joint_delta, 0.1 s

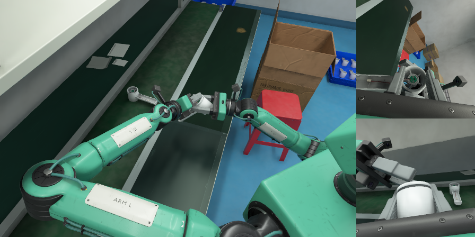R joints 31 20 -40 116 -137 32 -2, 594 52 216, 56 83 2, 83 -56 1, 54. L joints 103 51 -113 117 -30 2 -8, 593 55 242, 40 -88 -27, -48 -45 75, 40. Torso joints 530. Camera 18 416 878, 59 -30 -75, -43 -90 2

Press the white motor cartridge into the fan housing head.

R506496500499498509504490 L498486489506498482499499
